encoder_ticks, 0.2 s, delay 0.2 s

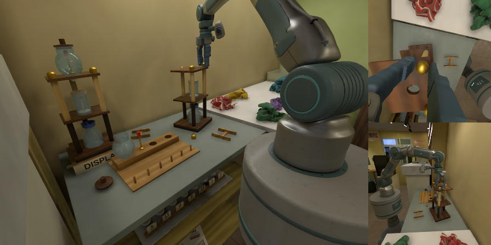R joints 2 38 63 -1 79 -108, 689 -23 356, -1 -1 -100, -96 -28 1, 34. Torso joints 197. Base. Camera -227 411 453, 87 -27 -41, -32 -95 -6
2068,2479,2765,2042,2949,820,34,197,0,0,2048

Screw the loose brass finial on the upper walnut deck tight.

2078,2498,2731,2043,2964,246,34,197,0,0,2048
